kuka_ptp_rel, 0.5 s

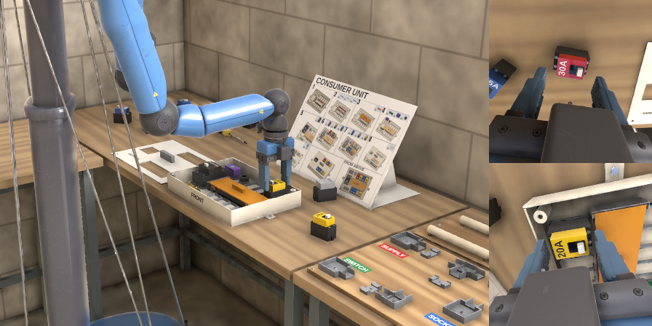R joints -19 9 87 0 -96 78, 472 -84 61, 1 0 -100, -86 -51 0, 62. L joints 84 2 103 0 -104 -69, 116 579 97, 0 0 -100, 26 -97 0, 62. Torso joints 775. Base. Camera 196 -2025 850, 9 93 -35, 100 -10 0

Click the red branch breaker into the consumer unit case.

R: PTP_REL {A1 2.66, A2 -1.94, A3 8.19, A4 -0.05, A5 -6.08, A6 1.61}
L: PTP_REL {A1 0.06, A2 -0.47, A3 -4.55, A4 0.07, A5 5.02, A6 0.46}
